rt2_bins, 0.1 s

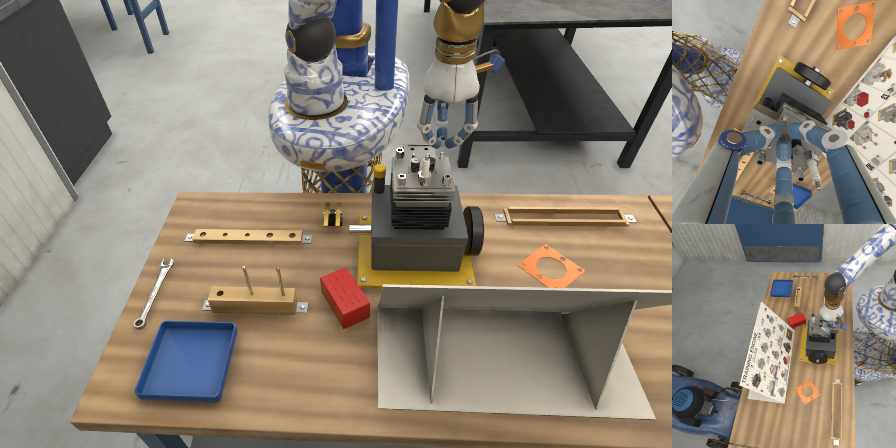R 334 328 997, 0 1 -100, 98 21 0, 8, tips 0 -11 146, 11 6 146, -11 6 146. Base. Camera 1024 341 1450, -68 -22 -70, -26 96 -4

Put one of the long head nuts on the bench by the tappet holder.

0 133 117 130 128 128 128 255 128 128 128 128 128 128 128 128 128 128 128 128
